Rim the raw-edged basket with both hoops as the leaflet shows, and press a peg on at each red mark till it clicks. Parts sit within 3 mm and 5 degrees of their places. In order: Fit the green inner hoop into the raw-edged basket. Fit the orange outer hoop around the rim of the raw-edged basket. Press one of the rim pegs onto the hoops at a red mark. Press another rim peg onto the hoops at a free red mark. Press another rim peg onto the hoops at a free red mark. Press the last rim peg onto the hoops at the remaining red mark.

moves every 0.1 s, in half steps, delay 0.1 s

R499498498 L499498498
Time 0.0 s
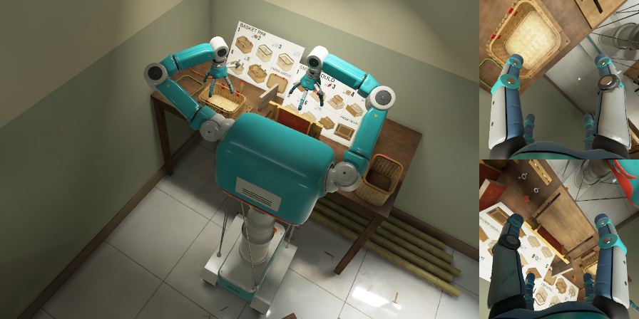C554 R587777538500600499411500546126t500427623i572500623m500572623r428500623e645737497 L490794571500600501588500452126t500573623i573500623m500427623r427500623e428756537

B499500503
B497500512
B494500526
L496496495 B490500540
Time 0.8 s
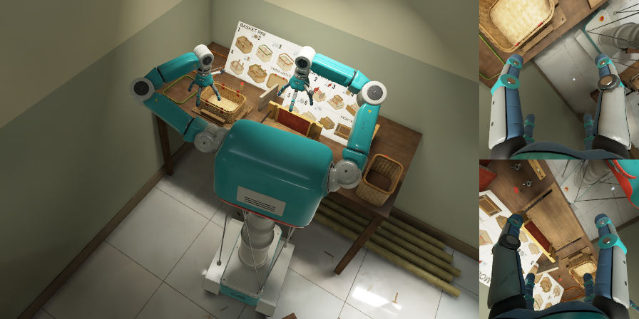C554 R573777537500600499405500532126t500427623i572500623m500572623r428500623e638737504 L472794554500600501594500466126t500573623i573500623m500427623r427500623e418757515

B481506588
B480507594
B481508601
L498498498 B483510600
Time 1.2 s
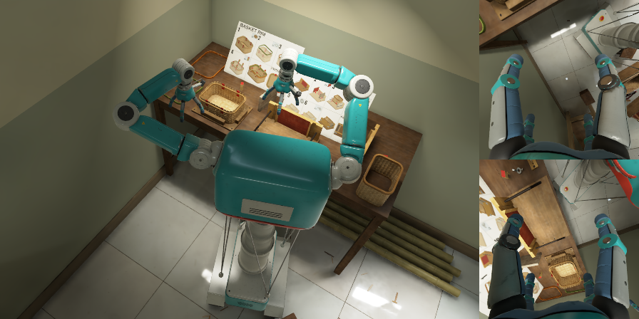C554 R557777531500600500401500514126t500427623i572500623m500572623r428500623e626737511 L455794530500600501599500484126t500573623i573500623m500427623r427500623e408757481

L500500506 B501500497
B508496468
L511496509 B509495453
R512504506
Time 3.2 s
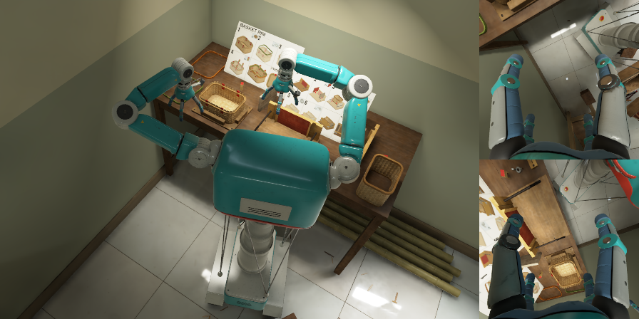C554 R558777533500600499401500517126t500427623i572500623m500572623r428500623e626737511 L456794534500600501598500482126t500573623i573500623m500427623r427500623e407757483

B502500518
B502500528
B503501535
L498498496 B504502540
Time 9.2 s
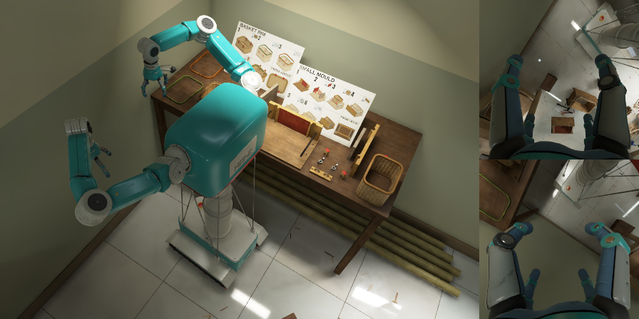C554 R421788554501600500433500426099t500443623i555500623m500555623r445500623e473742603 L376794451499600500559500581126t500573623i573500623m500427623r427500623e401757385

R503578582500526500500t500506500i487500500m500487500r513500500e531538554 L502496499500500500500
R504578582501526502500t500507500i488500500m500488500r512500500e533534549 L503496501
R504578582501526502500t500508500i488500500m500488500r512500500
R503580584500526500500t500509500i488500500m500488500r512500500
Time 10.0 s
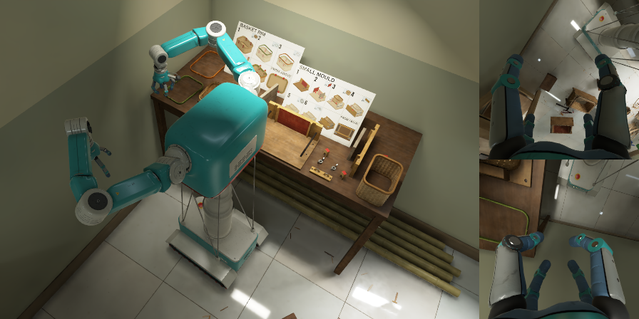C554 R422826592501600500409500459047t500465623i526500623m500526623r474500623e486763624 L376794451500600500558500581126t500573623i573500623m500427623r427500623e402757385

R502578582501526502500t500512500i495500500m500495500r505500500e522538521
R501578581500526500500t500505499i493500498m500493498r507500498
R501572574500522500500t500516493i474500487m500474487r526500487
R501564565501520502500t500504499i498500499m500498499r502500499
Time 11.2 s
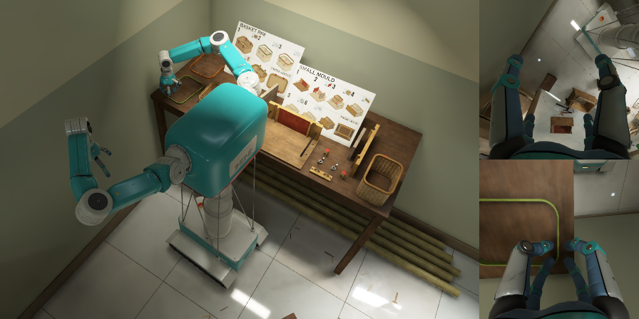C554 R422852618500600500401500485028t500480623i520500623m500520623r480500623e491777628 L376794451500600500558500581126t500573623i573500623m500427623r427500623e402757385

R501496497
R501494497
hold
R502496499
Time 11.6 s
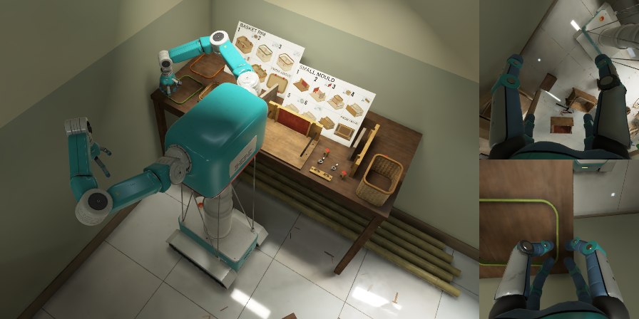C554 R422851618500600500401500485028t500480623i520500623m500520623r480500623e491777628 L376794451500600500558500581126t500573623i573500623m500427623r427500623e402757385

hold
hold
R502514499
R503530501501500502500
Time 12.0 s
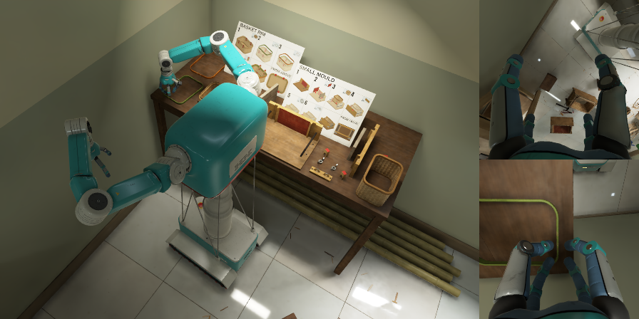C554 R422851618500600500401500485028t500480623i520500623m500520623r480500623e491777628 L376794451500600500558500581126t500573623i573500623m500427623r427500623e402757385

R503542501
R503544501e497520497
R503538501e494516496
R501526502t500504500i496500500m500496500r504500500
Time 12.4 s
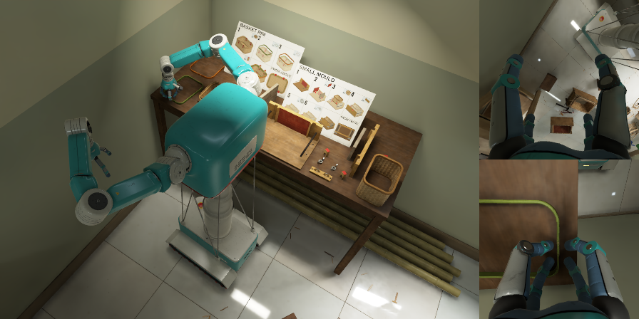C554 R422862618500600500401500485028t500480623i520500623m500520623r480500623e490782628 L376794451500600500558500581126t500573623i573500623m500427623r427500623e402757385

R502514499t500505500i495500500m500495500r505500500
R502504499t500505500i495500500m500495500r505500500
Rt500505500i495500500m500495500r505500500
Rt500505500i495500500m500495500r505500500
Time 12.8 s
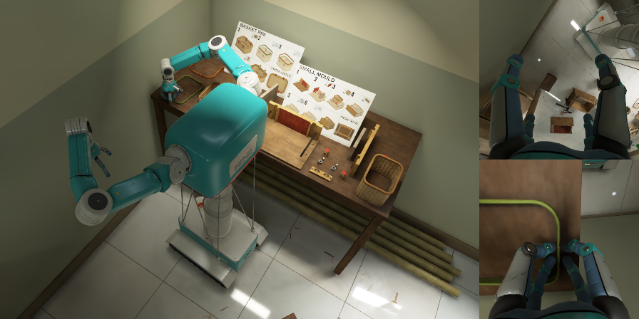C554 R422864618500600500401500485017t500485623i515500623m500515623r485500623e490783628 L376794451500600500558500581126t500573623i573500623m500427623r427500623e402757385

R500498500t500505500i495500500m500495500r505500500
Rt500505500i494500500m500494500r506500500
Rt500505500i494500500m500494500r506500500
Rt500500499i499500500m500498500
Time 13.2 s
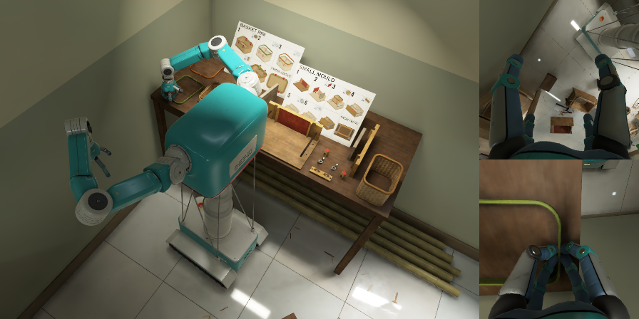C554 R422864618500600500401500485007t500490624i511500624m500511624r490500624e490783628 L376794451500600500558500581126t500573623i573500623m500427623r427500623e402757385

Rt500515490i477500484m500477484r523500484
R502498499t500529476i461500461m500462461r538500461
Rt500535464i457500442m500457442r542500441
Rt500533466i458500444m500458444r541500443
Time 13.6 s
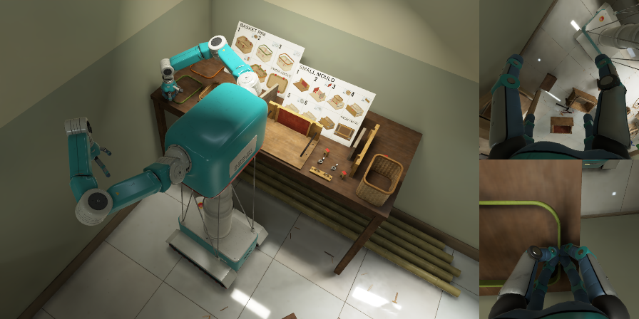C554 R422864618500600500401500485002t500493622i508500622m500508623r492500623e490783628 L376794451500600500558500581126t500573623i573500623m500427623r427500623e402757385

R502486499t500532468i458500445
R502470499
R500444500
R499420498
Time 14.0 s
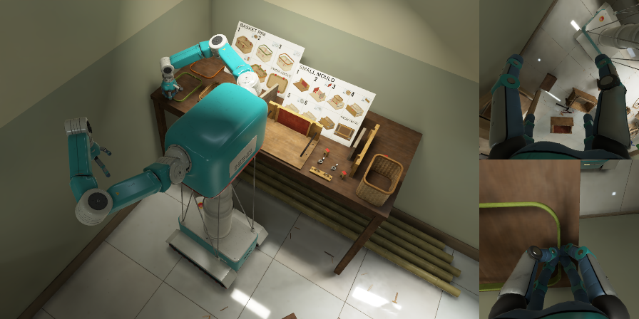C554 R423860618500600500401500485002t500494621i508500622m500508623r493500623e490782628 L376794451500600500558500581126t500573623i573500623m500427623r427500623e402757385

R499396498
R502384499e512440501
R508386499500514500500e518436501
R519400498498538501500
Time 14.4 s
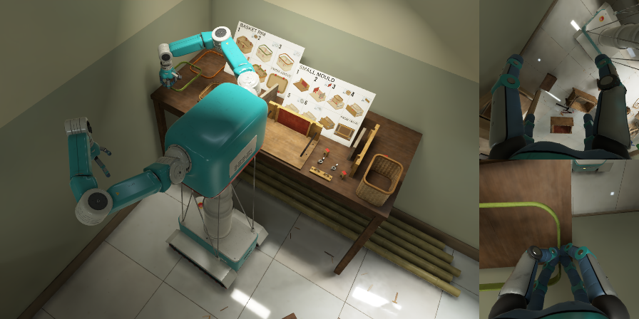C554 R422838618499600500401499486002t500494621i508500622m500508623r493500623e493772629 L376794451500600500558500581126t500573623i573500623m500427623r427500623e402757385

R539426498498556501500
R562454496498562501500
R577478496498562501500
R583494495498564501500t500531470r541500443
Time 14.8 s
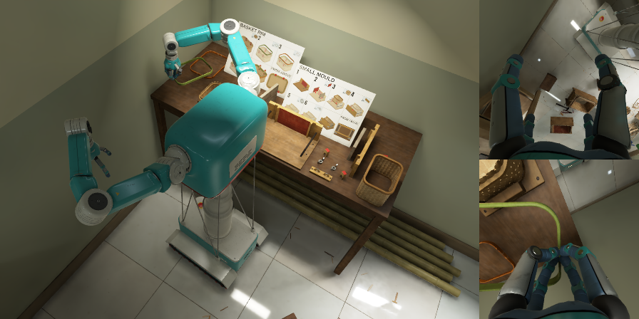C554 R432825617498600500403499526002t500494621i508500622m500508623r493500623e502762631 L376794451500600500558500581126t500573623i573500623m500427623r427500623e402757385

R586502496499564503500e578486513
R586506496499564503500e580484508
R585506494499564503500
R585506494498564501500
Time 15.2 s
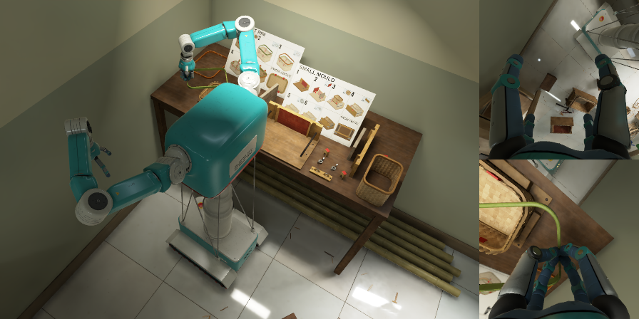C554 R453826616496600501430497572002t500494621i508500622m500508623r493500623e524758634 L376794451500600500558500581126t500573623i573500623m500427623r427500623e402757385

R582504496498562501500
R577504496500558500500
R565504497501550502500
R549502497501538502500
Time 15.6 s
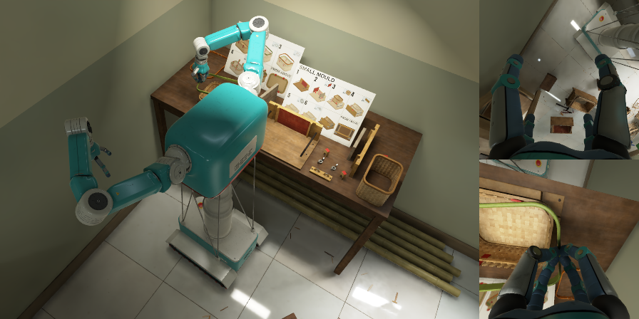C554 R469827615496600502466496594002t500494621i508500622m500508623r493500623e540757632 L376794451500600500558500581126t500573623i573500623m500427623r427500623e402757385

R530500498500522500500
R513500499499510498500
hold
Rt500531471m500458443r541500442
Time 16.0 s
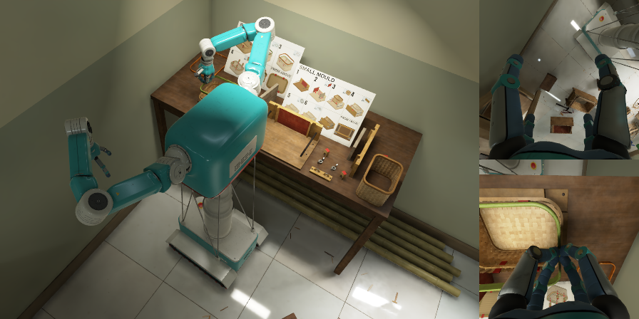C554 R473828615496600503476496597002t500494621i508500622m500508623r493500623e543757631 L376794451500600500558500581126t500573623i573500623m500427623r427500623e402757385

hold
R504504500501502502500
R509516500506504504500
R511524500509506505500
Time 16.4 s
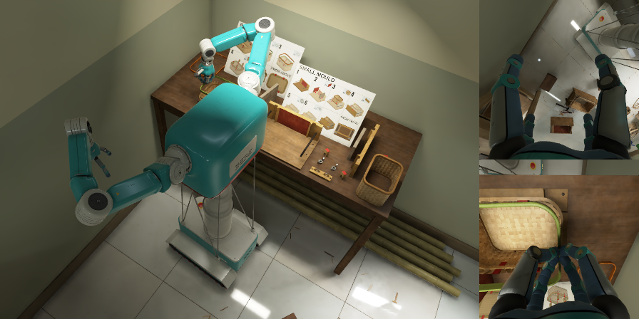C554 R473830615495600505478494597002t500494621i508500622m500508623r493500623e544758631 L376794451500600500558500581126t500573623i573500623m500427623r427500623e402757385

R507522501506506504500
R504520500503504503500
R502518499
R502516499
